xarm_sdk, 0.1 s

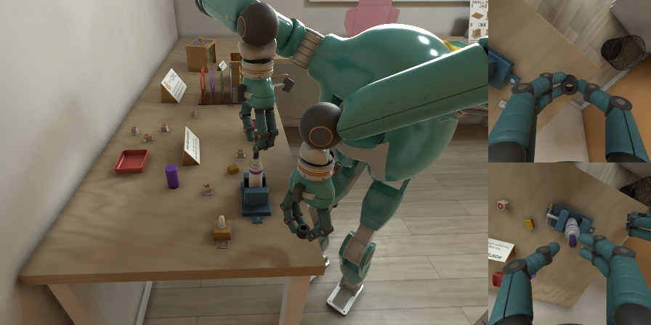R 469 -79 174, 0 0 -100, 28 96 0, 28, tips 0 -23 145, 12 22 147, -12 22 146. L 507 98 58, 0 -1 -100, 10 99 -1, 14, tips 0 18 145, 12 -13 146, -12 -14 146. Base. Camera 867 296 501, -57 -59 -58, -72 69 0
right.set_servo_cartesian([468.8, -78.6, 173.6, 179.9, -0.2, 163.9])
right.set_gripper_position(188)
right.move_thumb(0.0, -23.1, 145.1)
right.move_index(11.5, 21.7, 146.7)
right.move_middle(-11.5, 21.9, 146.5)
left.set_servo_cartesian([507.5, 97.8, 57.9, -179.7, -0.1, 174.2])
left.set_gripper_position(96)
left.move_thumb(0.0, 17.9, 145.0)
left.move_index(11.5, -12.9, 146.5)
left.move_middle(-11.5, -14.2, 146.2)
base.move(0.0, 0.0, 0.0)

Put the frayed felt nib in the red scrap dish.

right.set_servo_cartesian([468.8, -78.6, 156.6, 179.9, -0.2, 163.9])
right.set_gripper_position(185)
right.move_thumb(0.0, -22.5, 145.7)
right.move_index(11.5, 22.0, 146.8)
right.move_middle(-11.5, 21.8, 146.5)
left.set_servo_cartesian([507.4, 97.5, 58.2, -179.7, -0.1, 174.3])
left.set_gripper_position(3)
left.move_thumb(0.0, 1.8, 138.3)
left.move_index(11.5, -0.4, 141.0)
left.move_middle(-11.5, -2.0, 141.7)
